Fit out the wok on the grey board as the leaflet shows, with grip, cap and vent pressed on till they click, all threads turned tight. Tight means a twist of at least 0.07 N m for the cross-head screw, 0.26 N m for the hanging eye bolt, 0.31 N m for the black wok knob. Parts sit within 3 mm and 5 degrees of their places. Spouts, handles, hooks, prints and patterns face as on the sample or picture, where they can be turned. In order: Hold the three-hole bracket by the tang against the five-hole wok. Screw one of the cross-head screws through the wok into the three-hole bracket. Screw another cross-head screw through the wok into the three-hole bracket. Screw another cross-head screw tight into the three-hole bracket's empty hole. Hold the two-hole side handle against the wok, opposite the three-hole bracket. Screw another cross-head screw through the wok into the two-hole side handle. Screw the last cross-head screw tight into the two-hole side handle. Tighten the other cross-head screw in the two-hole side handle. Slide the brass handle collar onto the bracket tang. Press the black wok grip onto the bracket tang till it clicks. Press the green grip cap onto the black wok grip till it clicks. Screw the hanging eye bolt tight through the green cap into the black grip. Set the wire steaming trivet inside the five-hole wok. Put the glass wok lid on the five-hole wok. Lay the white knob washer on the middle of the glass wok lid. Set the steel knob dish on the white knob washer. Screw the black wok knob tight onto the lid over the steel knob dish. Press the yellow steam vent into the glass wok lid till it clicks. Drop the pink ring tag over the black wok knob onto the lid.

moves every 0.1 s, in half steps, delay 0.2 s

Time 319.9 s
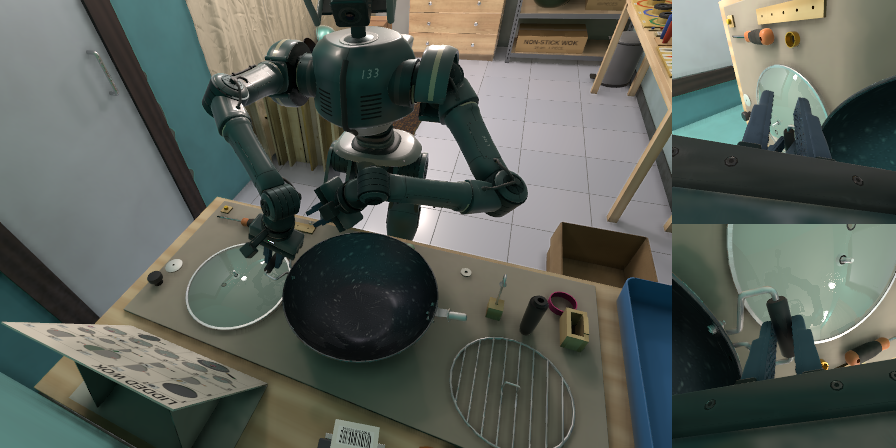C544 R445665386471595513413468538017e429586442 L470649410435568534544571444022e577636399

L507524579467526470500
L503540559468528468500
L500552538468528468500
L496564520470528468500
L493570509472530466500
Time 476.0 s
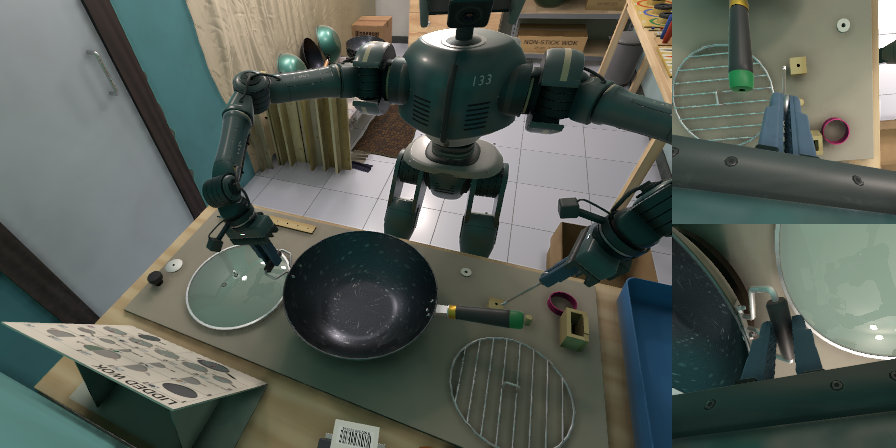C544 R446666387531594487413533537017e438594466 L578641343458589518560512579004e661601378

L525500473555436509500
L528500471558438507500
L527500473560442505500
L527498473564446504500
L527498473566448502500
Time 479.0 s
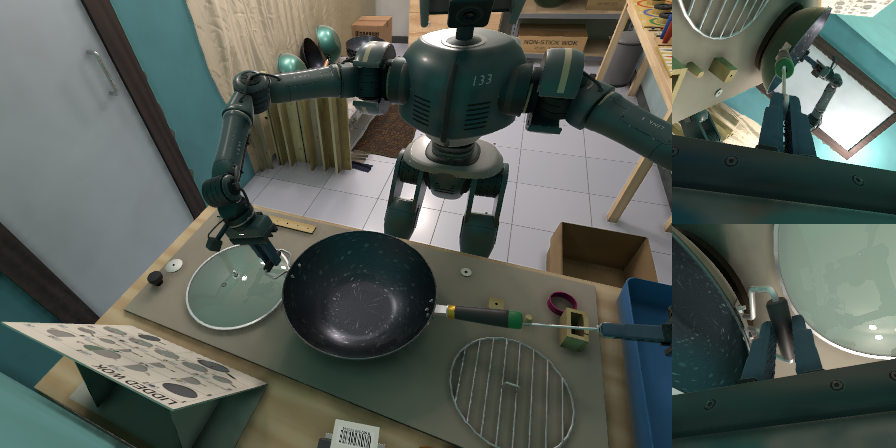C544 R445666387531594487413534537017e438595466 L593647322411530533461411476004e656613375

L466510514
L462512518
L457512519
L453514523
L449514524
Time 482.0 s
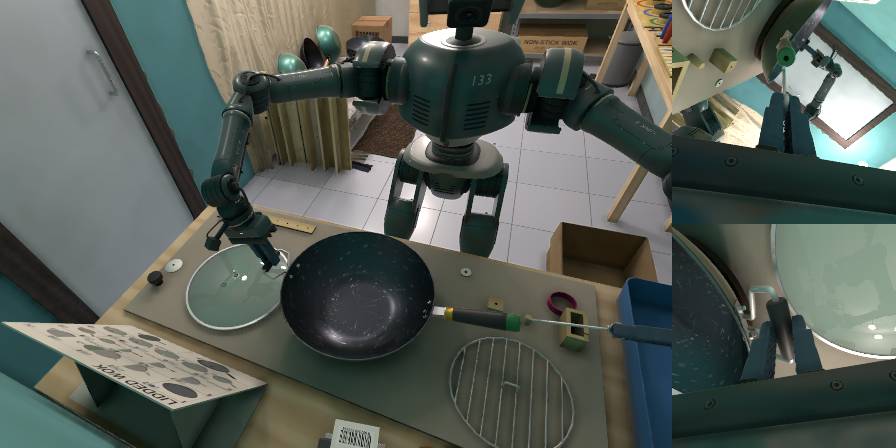C544 R445666387530594486414533538017e438595466 L596646320412526539462411475004e650615372

L500500498
hold
L498502498
L495502495
L493504493
L491504493
L491504493502502500500
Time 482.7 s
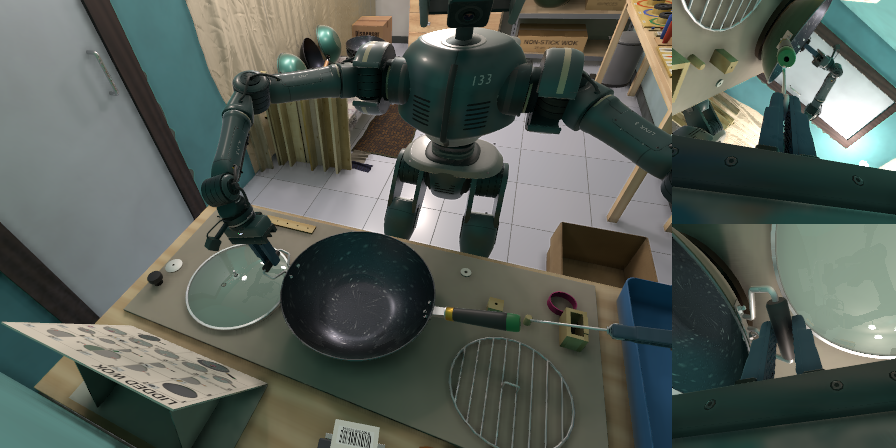C544 R445666387530594486414533538017e438595466 L596646320412526540462411475004e648615371

L489504495
L490504497
L494504497
hold
hold
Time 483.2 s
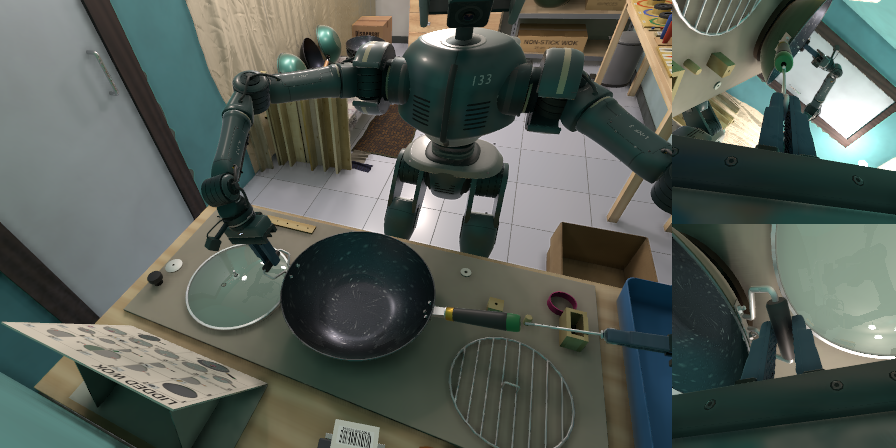C544 R445666387530594486414533538017e438595466 L593647319412526541462411475004e643616370

L500500500
hold
hold
L496502500
L494502501
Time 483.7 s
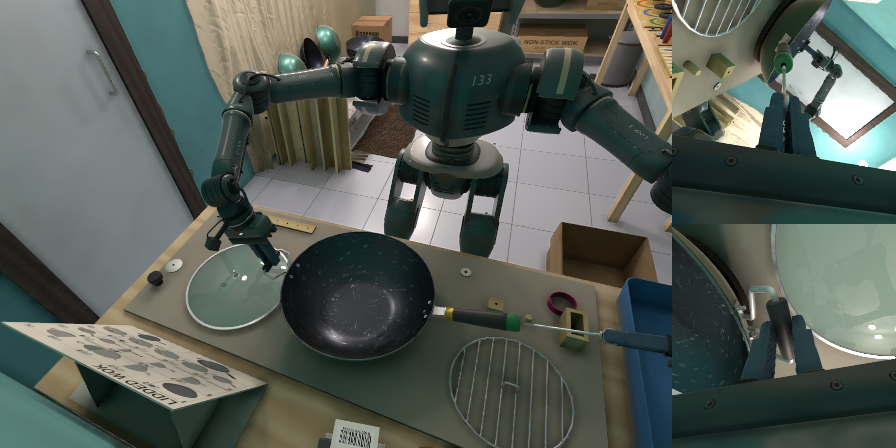C544 R445666387530594486414533538017e438595466 L593647319412526541462411475004e643616370

L492504503
L491504505
L489504505
L489504505
L492504503
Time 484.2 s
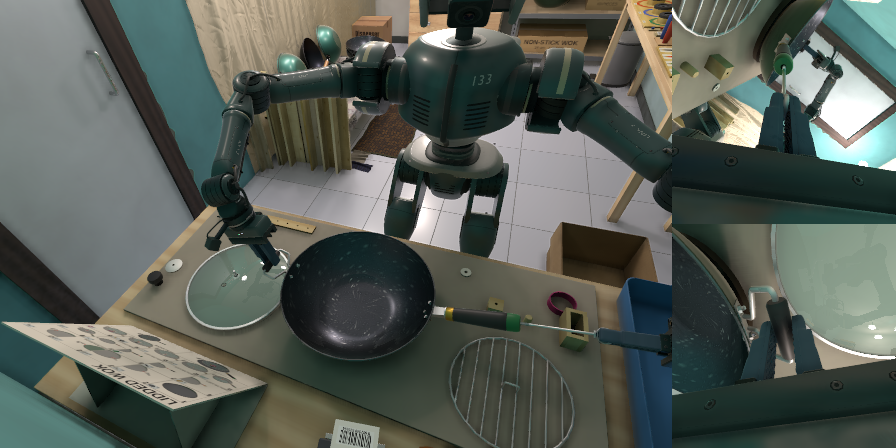C544 R445666387530594486414533538017e438595466 L591647320412526541462411475004e645616370

L494504501
hold
hold
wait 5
L498502500
L494504501498500500500
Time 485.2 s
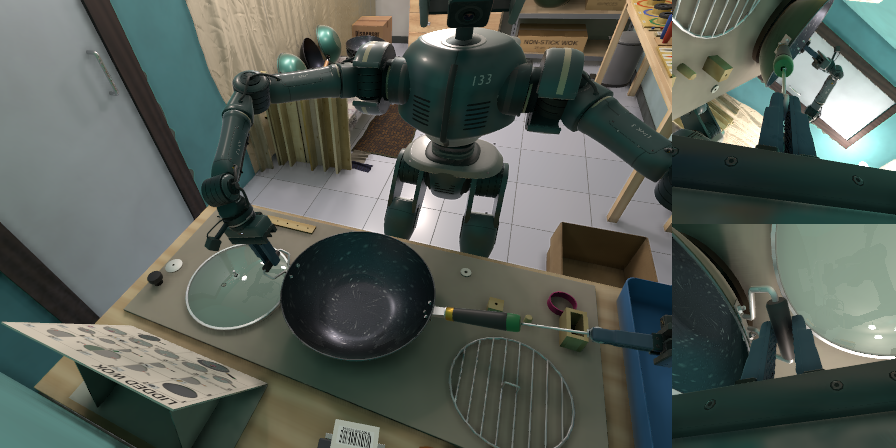C544 R445666387530594486414533538017e438595466 L589648320412526541462411475004e646616371

L489506505
L487506507
L487504507
L485504504
L485506504
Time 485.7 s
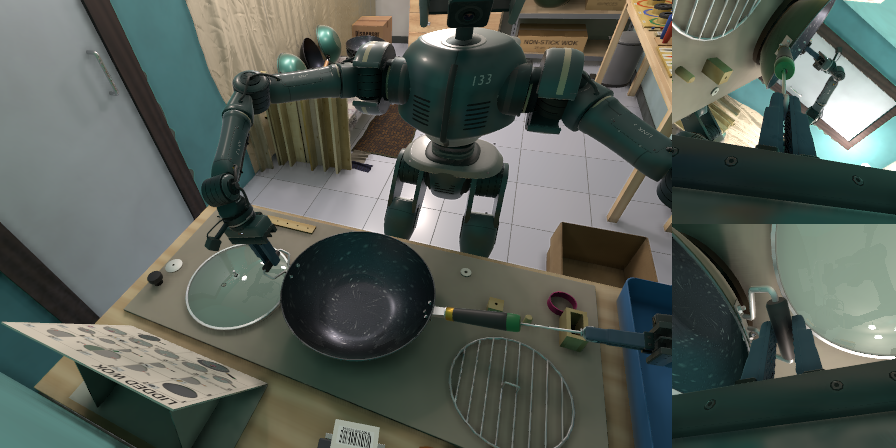C544 R445666387530594486414533538017e438595466 L587649322412527540462411476004e647616371

L485506506
L485504506
L485506504
L485506504
L485506506
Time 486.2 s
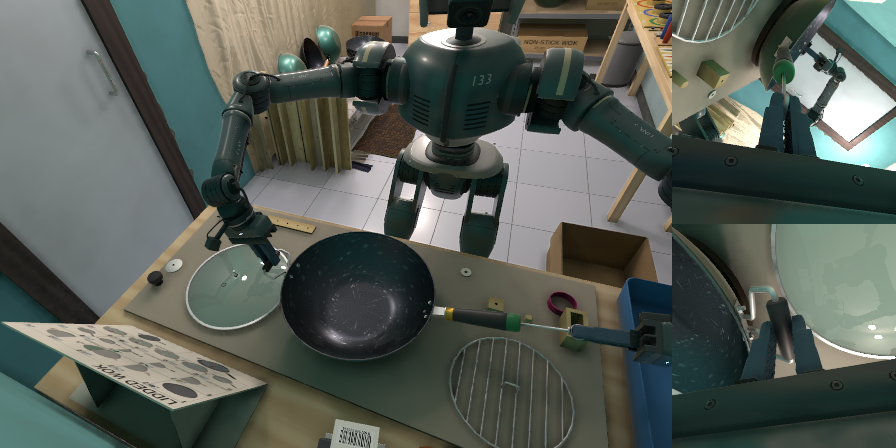C544 R445666387530594486414533538017e438595466 L583650323412527540462411476004e648617372

L487506507
L487506505
L485504504
L485504506
L487506507
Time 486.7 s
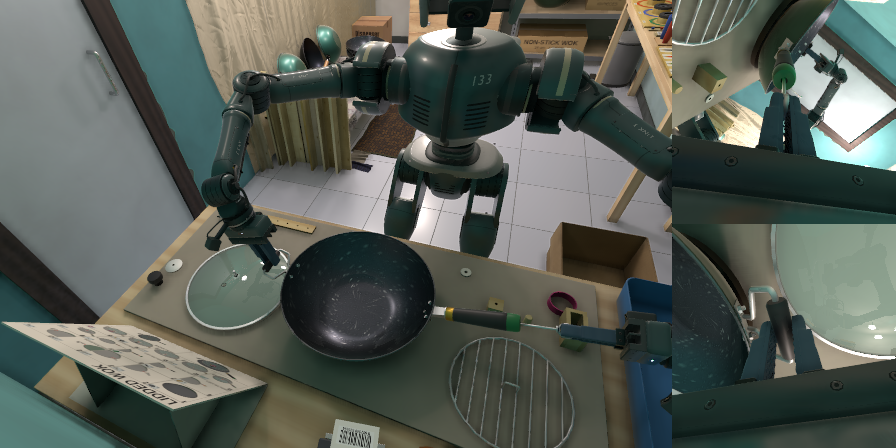C544 R445666387530594486414533538017e438595466 L579651325412526540462411476004e649617372

L487506505
L485504504
L485504506e500494500
L485506506
L487506505
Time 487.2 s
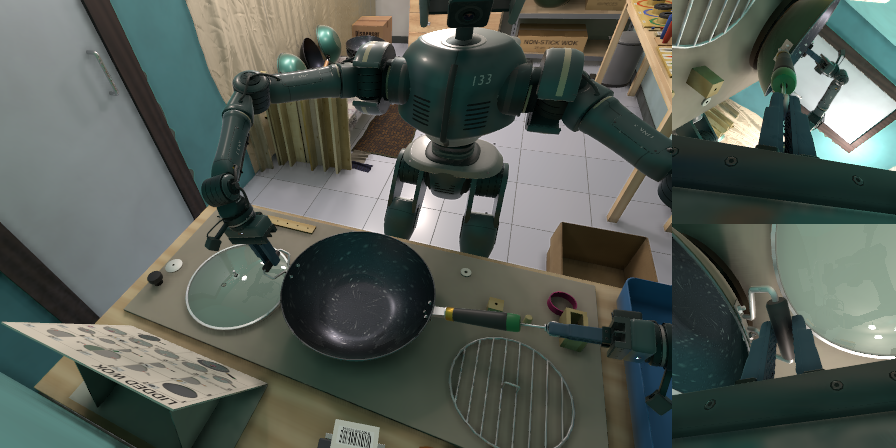C544 R445666387530594486414533538017e438595466 L575652327412526540462411476004e649618372

L485506506
L485504506
L485506504
L487506505
L487504505
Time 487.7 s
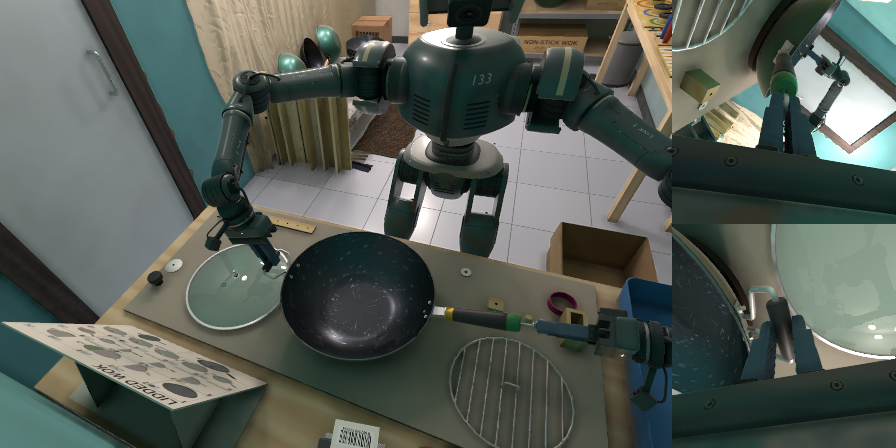C544 R445666387530594486414533538017e438595466 L572654329412527540462411476004e649617372

L492502503
L496502502
L498502500
hold
hold
L496502502
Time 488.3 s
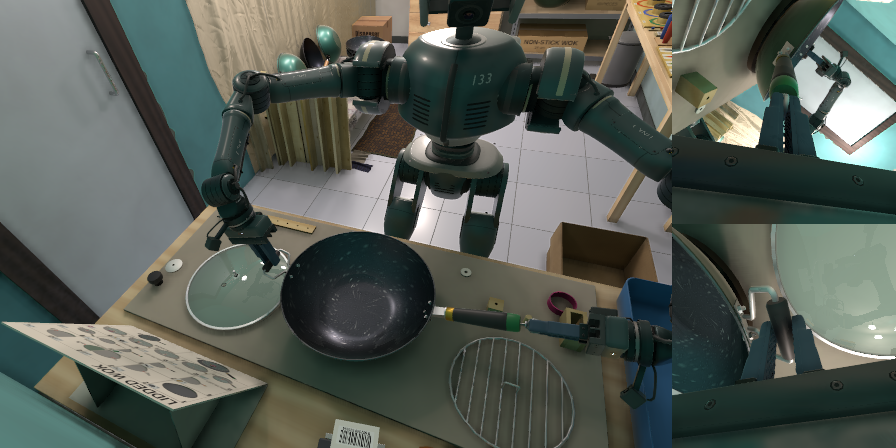C544 R445666387530594486414533538017e438595466 L569654330412527540462411476004e648618372

L492504503
hold
L498502500496500502500
L498502500475508511500
L498502500449516522500
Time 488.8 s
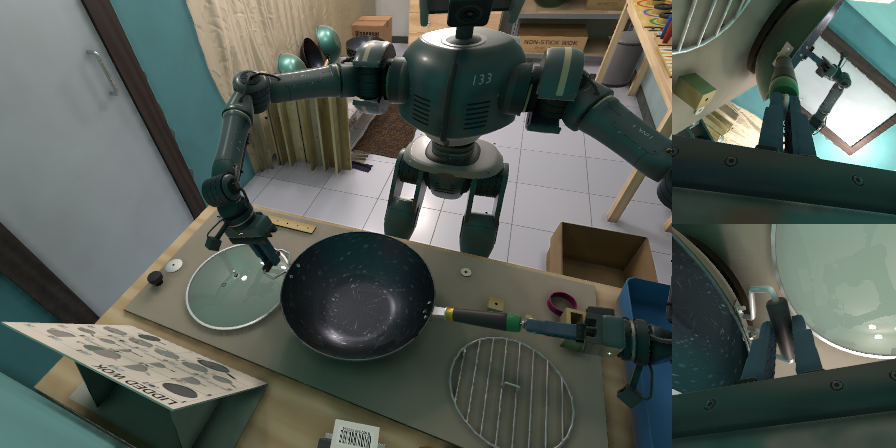C544 R445666387530594486414533538017e438595466 L568655330412527540462411476004e648618372

L498502500428524534500
L498502500413528540500
L498502500406530543500
L498502500404532545500e500506502
L498502500404530543500
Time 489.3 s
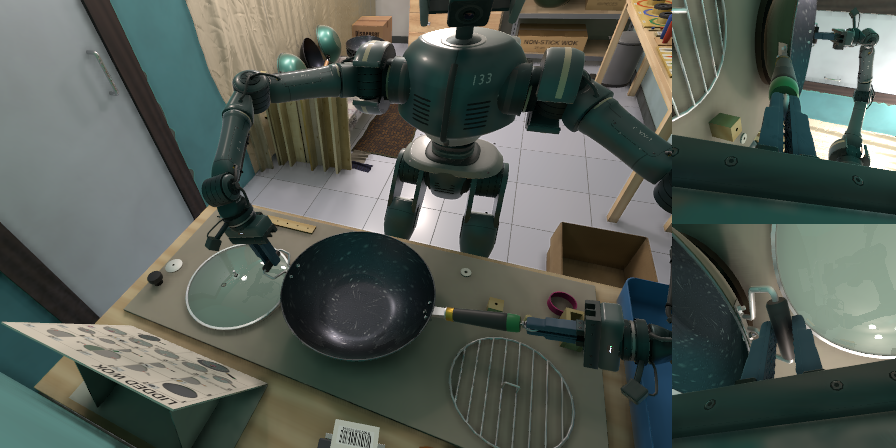C544 R445666387530594486414533538017e438595466 L568654330412527540488408536004e649620373

L498502500404530543500
L498504500404532543500
L498504500402530543500
L498504500404530543500
L496504500404530543500
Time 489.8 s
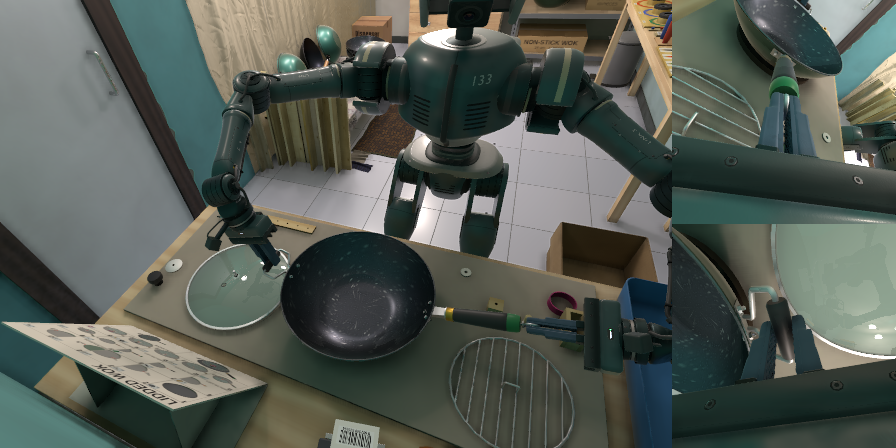C544 R445666387530594486414533538017e438595466 L568654330412528540533473591004e649623374

L496504500402530543500
L496504500405530541500e501510506
L496504500417526537500
L496504500434520530500
L496504500460512517500
